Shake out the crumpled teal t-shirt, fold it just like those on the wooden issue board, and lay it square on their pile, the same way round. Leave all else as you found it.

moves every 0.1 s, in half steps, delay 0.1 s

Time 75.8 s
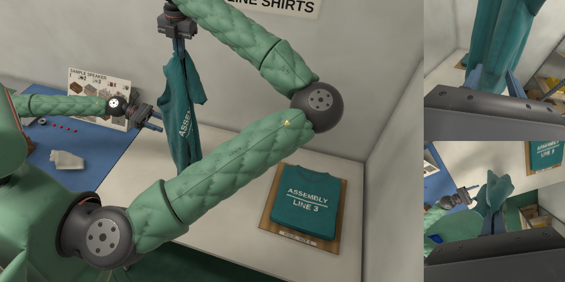C546 R475632472500600500591500458003e558613384 L455713481592517465465500406052e277701494

L525498487
L525498487
L518498490
hold
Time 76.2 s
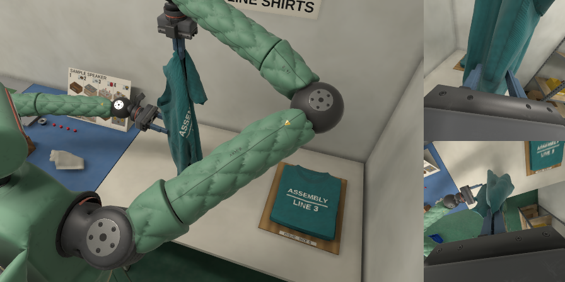C546 R475632472500600500591500458003e558613384 L460713478592517465465500406052e283700497

L499498497
hold
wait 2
L498496496500500500483
hold
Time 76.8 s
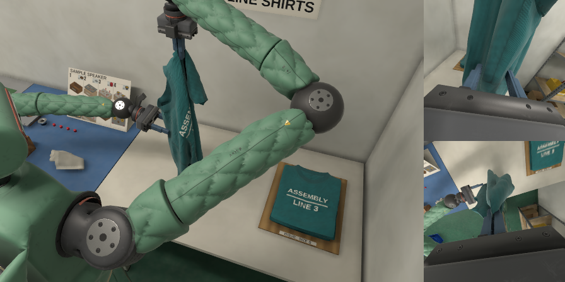C546 R475632472500600500591500458003e558613384 L461713478592517465465500406052e284700497

hold
L498498499
hold
hold
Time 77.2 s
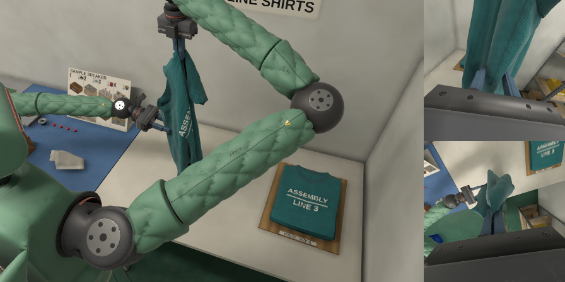C546 R475632472500600500591500458003e558613384 L461713478592517465465500406035e284700497

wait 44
L499496497500500500490
L499496497500500500490
L499498497500500500490
L498498496502500501493
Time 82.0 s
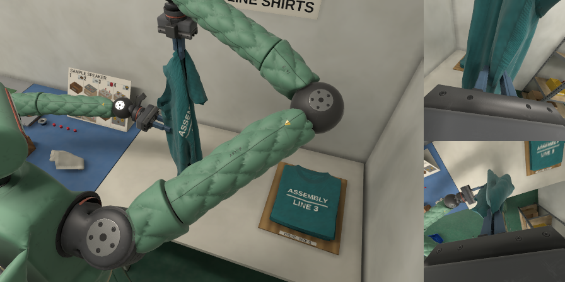C546 R475632472500600500591500458003e558613384 L461713478592517465465499406025e284700497

hold
L497496498500500500500
L498498499500500500482
hold
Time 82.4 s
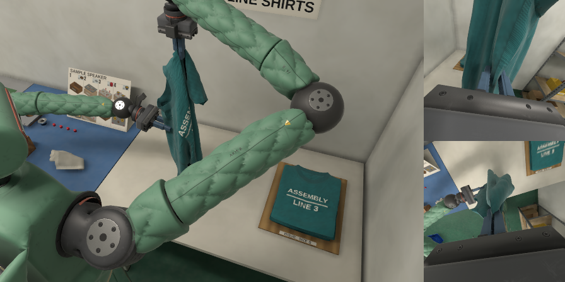C546 R475632472500600500591500458003e558613384 L461713478592518465465500406018e284699497

hold
hold
hold
hold
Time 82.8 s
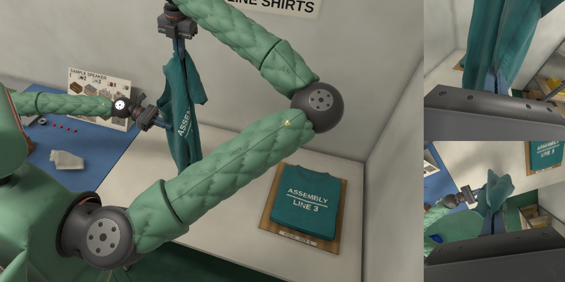C546 R475632472500600500591500458003e558613384 L461713478592518466465500406003e284699497

hold
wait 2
R498500499500512500500e496496507 L485494502503500507500
R500502500500524500500 L470490509504500512500
R503504499500530500500 L463482514506500516500
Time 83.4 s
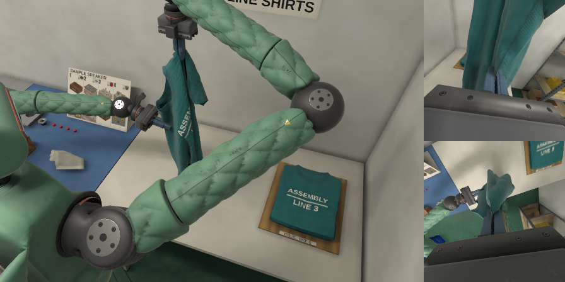C546 R475632473500600500588500453003e558612384 L459713479592521466465500406003e283697498

R506504499500530500500 L464482512506500516500
R508506498500530500500 L466478512506500516500
R511506498500530500500 L468478513507500519500
R511506498500530500500e500500500 L470476514507500519500
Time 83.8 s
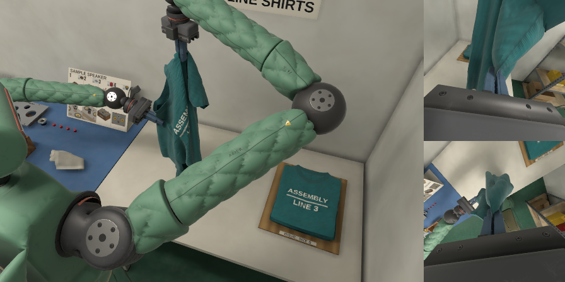C546 R477634473500600500576500435003e558612382 L452709482589532467465500406003e278682499

R514508497500530500500e501500498 L470474514508500517500
R514508497500528500500e501502498 L472472511506500516500
R514508497500528500500 L472470511505500518500
R517510496500530500500 L471468512508500521500
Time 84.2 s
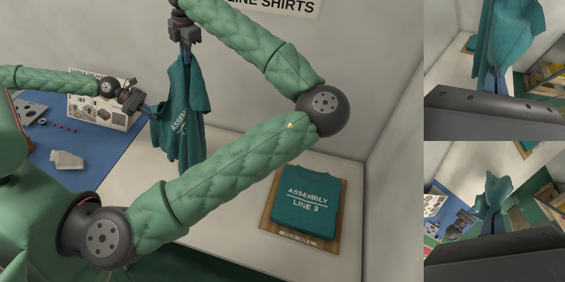C546 R480636473500600500560500420003e559612379 L446705486584544469466500406003e274667498

R519512496499530502500 L470466514510500525500
R523512493500530504500 L469462516511500528500
R527512491500530504500 L470460514511500528500e514424497
R531514492498530503500 L471452515511500528500
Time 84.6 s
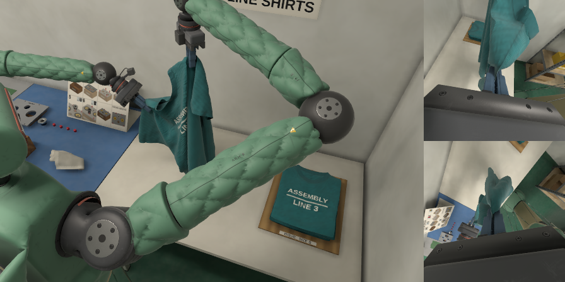C546 R484639472498600500542501409003e561613376 L440698489575560473466500406003e273652497

R533514493498530503500 L471450515511502528500
R533516493500528504500e510516488 L473450516509502530500
R530516493500530504500e510512485 L476446515509500530500
R528514494499530502500 L480444513511500528500
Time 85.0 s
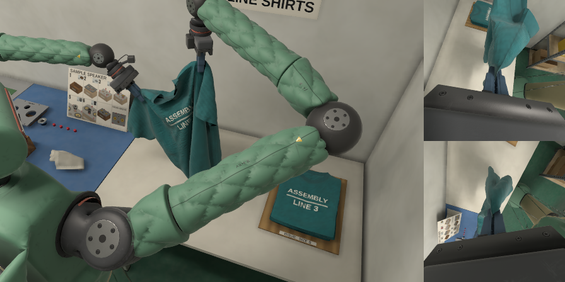C546 R492643471494600499522501402003e564616371 L434688493561576477465499406003e275637495

R527512496499528502500 L482444513512500526500
R523510498500528504500 L484442514512500526500
R522510500501530506500 L487440513511500528500
R521512501502530504500 L488436511509500527500e546438494
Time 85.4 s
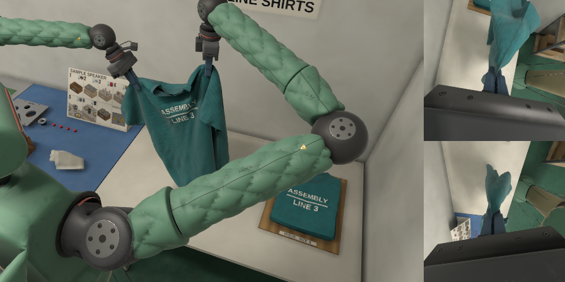C546 R497647471492600500501500400003e567619366 L431677496545588484465500406003e280623493

R521512501501528503500 L488432511510500525500e549436491
R518510502500528504500 L489430514510500525500e549440491
R515508502501528506500 L489428514510500525500e553442491
R516510505502528504500 L490428515510500525500
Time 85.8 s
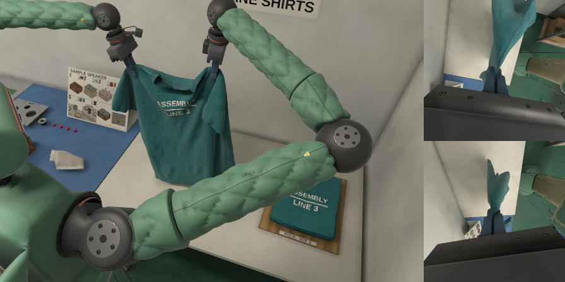C546 R502650472489599502480500402003e569621363 L430663499527596490465500406003e287609490

R516510505501528503500 L491428513510500525500
R508504503501518503500 L494454506506500516500
Re496498510 L494478501503500507500
hold
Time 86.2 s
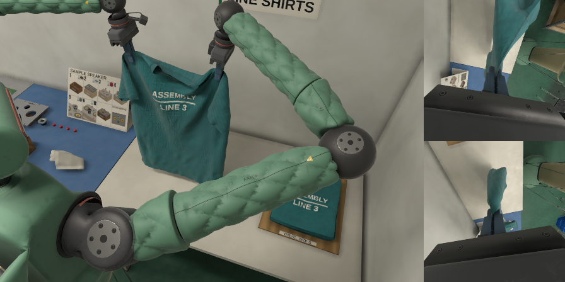C546 R506652473487599505465500406003e570623360 L429652501513599495465500406003e295598487

L493498500
hold
hold
R497496498
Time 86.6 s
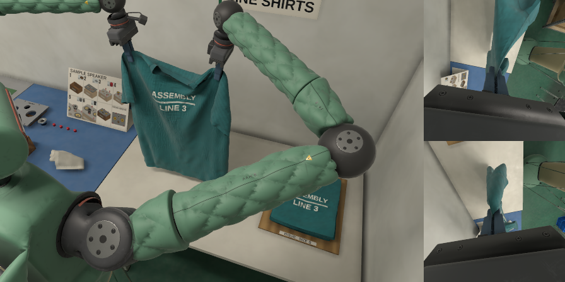C546 R505652473487599505465500406003e569623360 L428652502513599495465500406003e295598487

hold
R494496498
hold
hold
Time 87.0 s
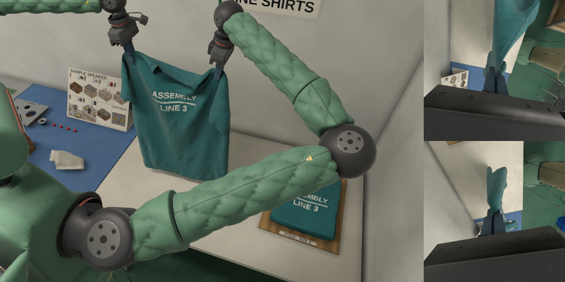C546 R505652473487599505465500406003e570623360 L429652502513599495465500406003e295598487

hold
hold
hold
hold
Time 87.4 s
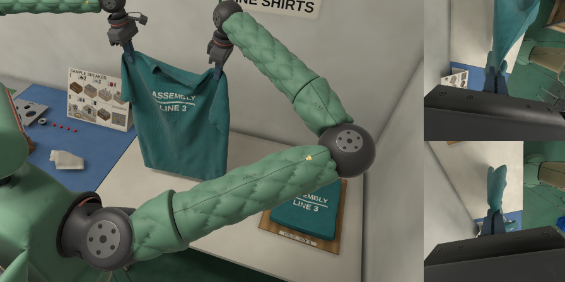C546 R505652473487599505465500406003e569622360 L429652502513599495465500406003e295598487

hold
hold
hold
hold
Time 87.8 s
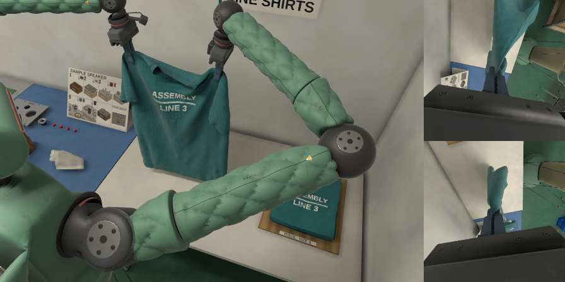C546 R505652473487599505465500406003e569623360 L429652502513599495465500406003e295598487

hold
hold
hold
hold
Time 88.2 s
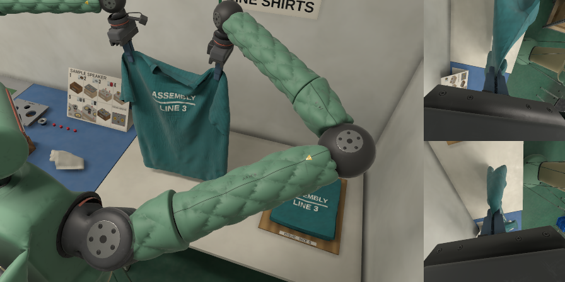C546 R505652473487599505465500406003e569623360 L429652502513599495465500406003e295598487

hold
R499496497 L493496500
R505496496 L488496500
R506496494 L486498500
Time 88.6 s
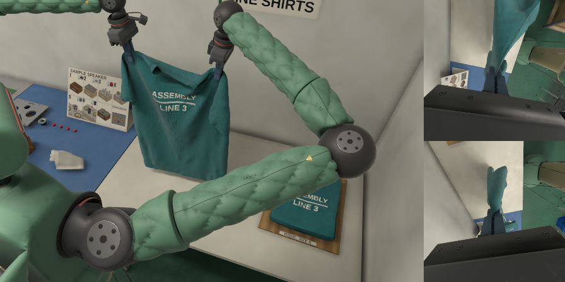C546 R505652473487599505465500406003e569623360 L428652502513599495465500406003e295598487

R506496494 L487498501
R506496494 L487496501
R508496495 L487496501
hold
